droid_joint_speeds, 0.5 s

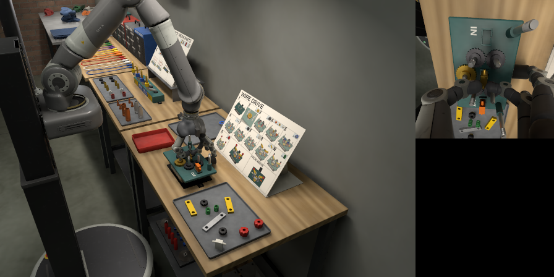R joints 18 38 -9 119 3 29 -43, 463 -200 93, -3 -1 -100, 100 1 -3, 6, tips 0 -17 158, 30 95 177, 0 12 160, -30 95 176. Torso joints 868. Base. Camera -6 -1231 863, 40 75 -52, 89 -47 1

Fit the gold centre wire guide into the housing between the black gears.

[0.00, -0.01, 0.00, 0.00, -0.01, 0.01, 0.00, 0.93, 0.000, -0.022, 0.009, 0.000, 0.000, 0.000, 0.000, 0.030, 0.015, 0.000, 0.000, 0.000, 0.000, 0.000, 0.000, 0.000]
